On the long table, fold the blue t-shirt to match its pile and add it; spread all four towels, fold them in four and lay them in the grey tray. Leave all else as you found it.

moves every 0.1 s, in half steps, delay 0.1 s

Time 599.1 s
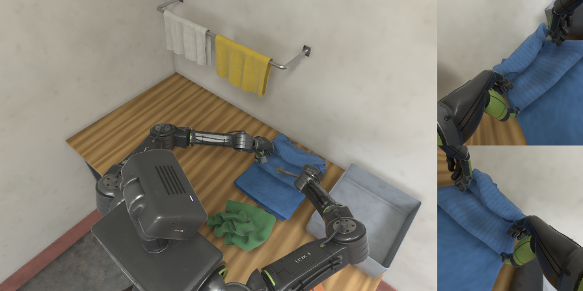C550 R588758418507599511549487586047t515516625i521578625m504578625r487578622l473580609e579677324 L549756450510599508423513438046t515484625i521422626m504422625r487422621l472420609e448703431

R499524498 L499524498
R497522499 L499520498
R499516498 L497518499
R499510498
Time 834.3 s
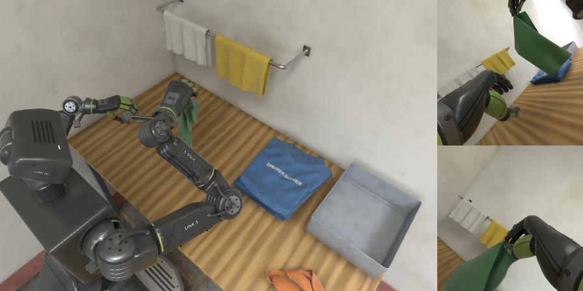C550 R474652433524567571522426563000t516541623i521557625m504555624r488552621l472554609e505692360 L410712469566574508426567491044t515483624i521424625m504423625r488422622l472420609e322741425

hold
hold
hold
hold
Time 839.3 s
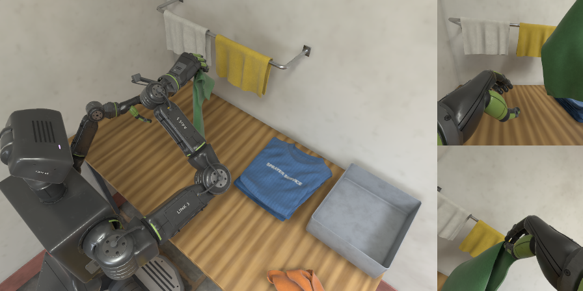C550 R484647462546564562538423552000t516541623i521557625m504555624r488552621l472554609e495680373 L432716478579560494466535412047t515484624i521422625m504422625r488421622l472419609e346750424

R504492524502510499500 L516500485489476479500
R503494522502510499500 L517502482492476477500
R500494522502510499500 L521500481492474477500e541526430
R501494523503508501500 L523502480492474477500e533520433
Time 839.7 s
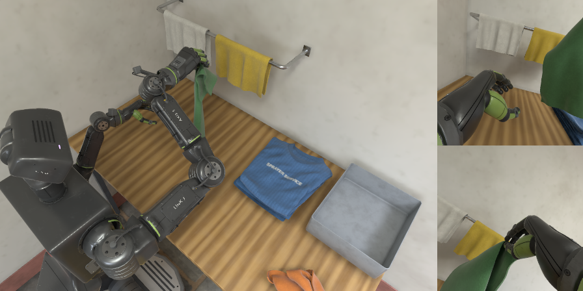C550 R485646467550563559541423549000t516541623i521557625m504555624r488552621l472554609e490678377 L435716475588548504487533406048t515484624i521422625m504421625r488421622l472419609e355756410

R501494521503508501500 L520502480493476478500e524514441
R502496511 L513500487496486486500e491504482
Le454492525
Le436484549
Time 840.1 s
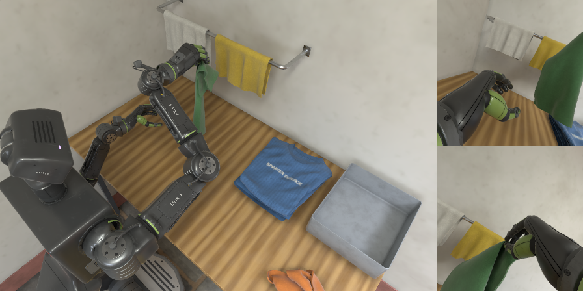C550 R485646470552563558543422546000t516541623i521557625m504555624r488552621l472554609e488676380 L438716473592538513501530405048t515484624i521422625m504421625r488421622l472419609e353757406

Le437480553
Le440476554
Le442470554
Le446464552
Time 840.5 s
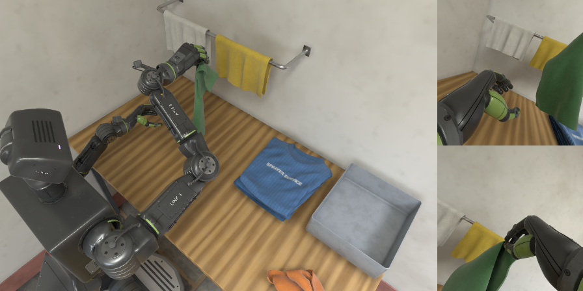C550 R485646471552563558542422546000t516541623i521557625m504555624r488552621l472554609e488676380 L438716474592538513500530405048t515484624i521422625m504421625r488421622l472419609e340752417

L498498497e450462552
Le453458552
R499498498 L501498497500498500500t500501500i500499500l500499500e466464544
R499496506500504500500e493484504 L510498489497490492500e510502501
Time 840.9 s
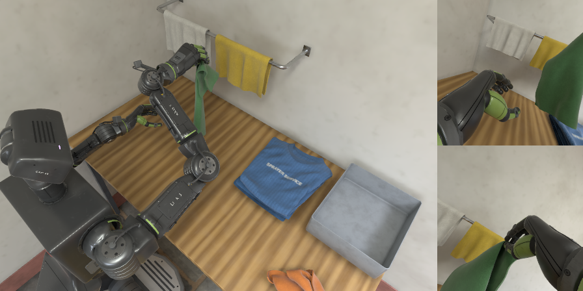C550 R485646471552563558542422546000t516541623i521557625m504555624r488552621l472554609e488676380 L438716473592538513501530405048t515484624i521422625m504421625r488421622l472419609e331744427

R500496514500508500500e488476508 L520500480493482483500e552544452
R501494516500508500500e482474509 L525502476493478478500e573556429
R501494516500508500500e482478509 L523500477494478480500e576550422
R498494516502506499500e482478509 L523502477492478481500e573540421
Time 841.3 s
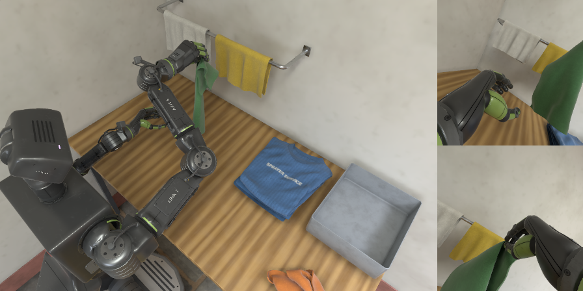C550 R485645475556563554545422544000t516541623i521557625m504555624r488552621l472554609e485671381 L443716470593524527521523405049t514485624i521421625m504421625r488421622l472419609e344754414

R495496515502506499500e484480508 L522502479492480481500r500499500e561526436
R497496514502506499500e482480509 L521500477495482482500e550516453
R498496511500506500500e483482507 L522498479496482483500e542510465
R497496509500506500500e483482507 L522500479495482484500e538504475
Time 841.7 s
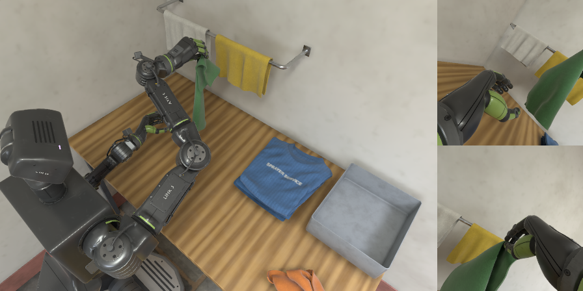C550 R485645479559563552547422541000t516541623i521557625m504555624r488552621l472554609e481667383 L448716466591514539537515408049t514485624i521421625m504421625r488420622l472419609e355758402

R498496508502506499500e483482507 L520500480495484484500e536502481
R498498508502506499500e484484505 L518500481496486486500e533502488
R495498508e483484507 L518498481496486486500e530500495
R495496508500504500500e484484505 L518498481494486487500e527496501
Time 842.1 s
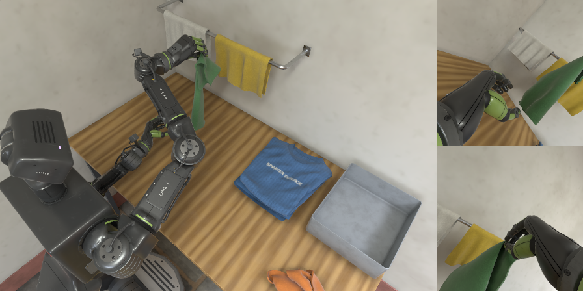C550 R484645481561562549548421539000t516541623i521557625m504555624r488552621l472554609e477663384 L452716462587506549549507413049t514485624i521421625m504421625r488420622l472419609e362759399

R497496507500506500500e483484507 L517500482495486489500m500499500e528496506
R496496505e483486504 L518500484497486488500e529498500
R495498503500504500500e486488504 L516500485497488488500e528498496
L510498489
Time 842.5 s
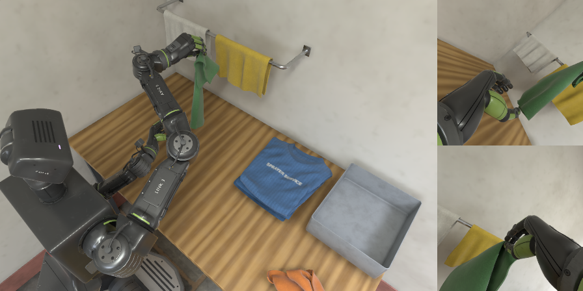C550 R484645483563562547549421537000t516541623i521557625m504555624r488552621l472554609e474660385 L455716460583500556556501417049t514485624i521421625m504421625r488420622l472419609e368758399

hold
R501498497
hold
hold
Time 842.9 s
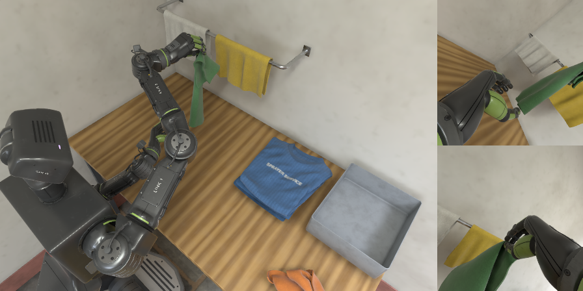C550 R484645483563562547549421537000t516541623i521557625m504555624r488552621l472554609e474659385 L455716460582500557557500418049t514485624i521421625m504421625r488420622l472419609e368758399

hold
hold
hold
hold
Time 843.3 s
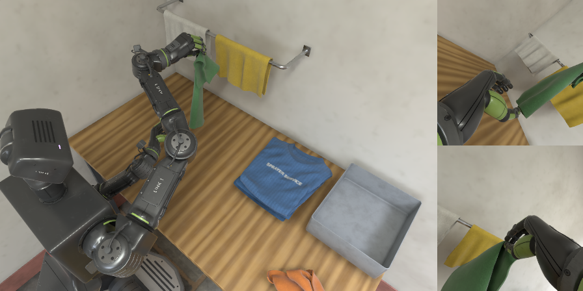C550 R484645483563562547549421537000t516541623i521557625m504555624r488552621l472554609e474659385 L455716460582500557557500418049t514485624i521421625m504421625r488420622l472419609e368758399

hold
hold
hold
hold
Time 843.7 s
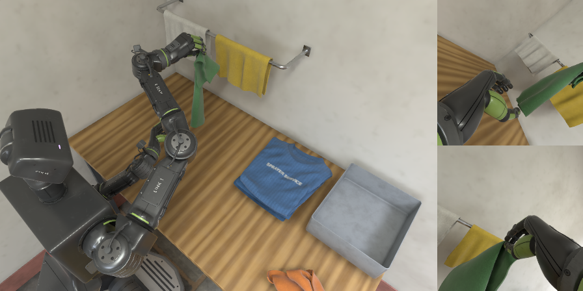C550 R484645483563562547549421537000t516541623i521557625m504555624r488552621l472554609e474659385 L455716460582500557557500418049t514485624i521421625m504421625r488420622l472419609e368758399

hold
hold
hold
hold
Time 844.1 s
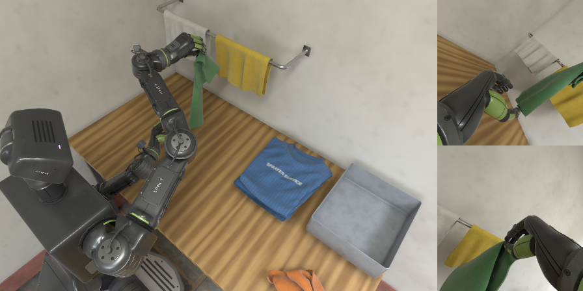C550 R484645483563562547549421537000t516541623i521557625m504555624r488552621l472554609e474659385 L455716460582500557557500418049t514485624i521421625m504421625r488420622l472419609e368758399

hold
hold
hold
hold
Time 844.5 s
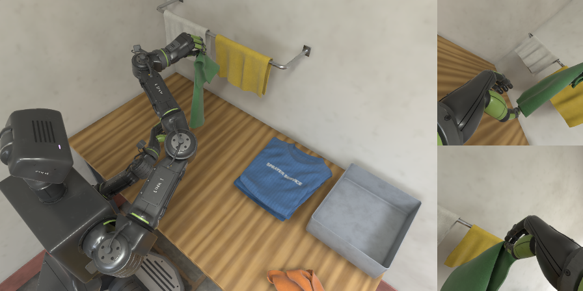C550 R484645483563562547549421537000t516541623i521557625m504555624r488552621l472554609e474659385 L455716460582500557557500418049t514485624i521421625m504421625r488420622l472419609e368758399

hold
hold
hold
hold
